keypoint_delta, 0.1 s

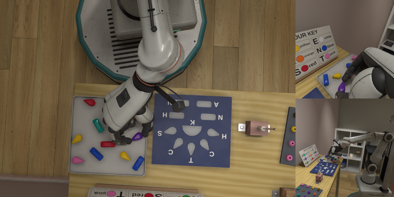R -34 946 -39, 20 86 -47, -91 -1 -40, 16, tips 22 41 176, 22 92 177, 9 64 89, -14 60 80, -31 60 72. Base. Camera 1011, 0 100 7, 100 0 0

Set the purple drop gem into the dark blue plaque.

R504500496503500507533501513t500505499i501494499m500500500r500500500l500500500
